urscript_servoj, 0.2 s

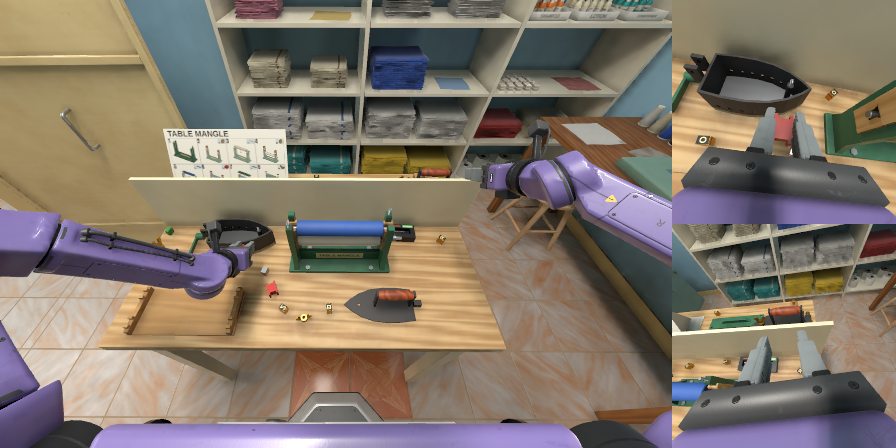R joints 135 79 48 115 51 48 30, 603 -349 325, 82 9 -57, 11 -99 0, 38. L joints 128 41 13 126 -9 53 119, 528 262 117, 78 -2 -63, -2 -100 1, 26. Torso joints 833. Base. Head 0 50. Camera 126 0 705, 64 0 -77, 0 -100 0
servoj([2.3558, 1.3818, 0.8292, 2.0149, 0.8929, 0.8453, 0.5219]) # right
rq_move(152) # right
servoj([2.2315, 0.7149, 0.2355, 2.2029, -0.1486, 0.9244, 2.0798]) # left
rq_move(184) # left
set_torso([0.833])
set_base([0.000, 0.000, 0.0000])
set_head([-0.0006, 0.8783])

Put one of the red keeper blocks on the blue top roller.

servoj([2.3572, 1.3838, 0.8296, 2.0170, 0.8924, 0.8468, 0.5207]) # right
servoj([2.3488, 0.5956, 0.3248, 2.2173, 0.1102, 0.8996, 2.0201]) # left
rq_move(255) # left
set_base([0.000, 0.000, 0.0002])
